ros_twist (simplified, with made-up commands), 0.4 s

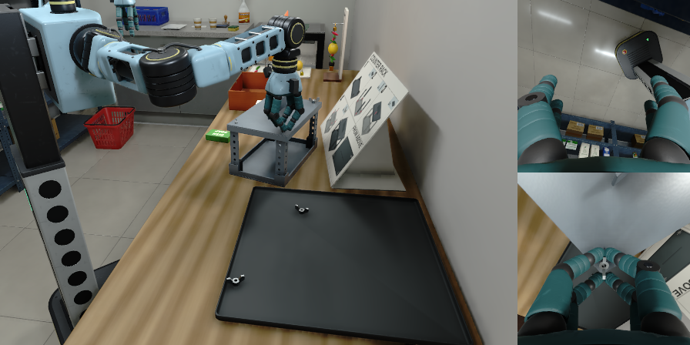R 403 -492 1036, 0 0 -100, 99 -14 0, 0, tips 19 -6 131, 19 8 131, -19 7 130, -19 -7 130. L 311 270 1173, 0 0 -100, -48 -88 0, 112, tips 19 66 131, 19 -66 131, -19 -66 131, -19 66 131. Base. Camera -192 -1187 1404, 52 70 -49, 80 -60 0

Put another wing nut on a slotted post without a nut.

right_twist: {linear: {x: 0.000, y: 0.001, z: -0.011}, angular: {x: 0.00, y: 0.00, z: -0.50}}
right_gripper: {position: 0.000}
right_thumb: {thumb_x: 0.000, thumb_y: 0.000, thumb_z: 0.000}
right_index: {index_x: 0.000, index_y: 0.000, index_z: 0.000}
right_middle: {middle_x: 0.000, middle_y: 0.000, middle_z: 0.000}
right_ring: {ring_x: 0.000, ring_y: 0.000, ring_z: 0.000}
left_twist: {linear: {x: 0.000, y: 0.000, z: 0.000}, angular: {x: 0.00, y: 0.00, z: 0.00}}
left_gripper: {position: 0.112}
left_thumb: {thumb_x: 0.000, thumb_y: 0.000, thumb_z: 0.000}
left_index: {index_x: 0.000, index_y: 0.000, index_z: 0.000}
left_middle: {middle_x: 0.000, middle_y: 0.000, middle_z: 0.000}
left_ring: {ring_x: 0.000, ring_y: 0.000, ring_z: 0.000}
cmd_vel: {linear: {x: 0.000, y: 0.000}, angular: {z: 0.000}}
